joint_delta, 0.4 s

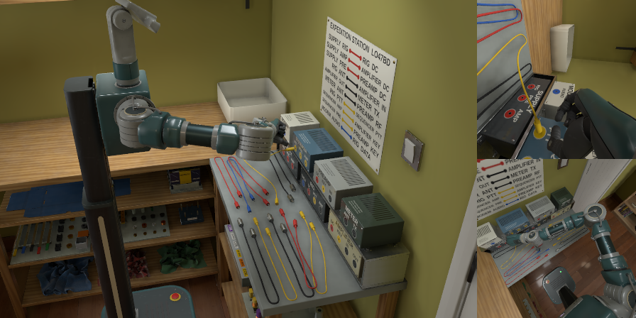R joints 88 28 -111 102 14 -26 17, 607 91 171, 79 7 -60, -6 100 4, 1, tips 17 35 105, 19 58 106, 6 44 71, -10 40 61, -22 41 55. Torso joints 729. Base. Camera 72 -1411 1031, 19 84 -51, 97 -23 -1

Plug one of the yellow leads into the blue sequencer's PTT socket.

R467484522480477456516513t500492501i499509501m500500503r500500505l501498503 B500500500
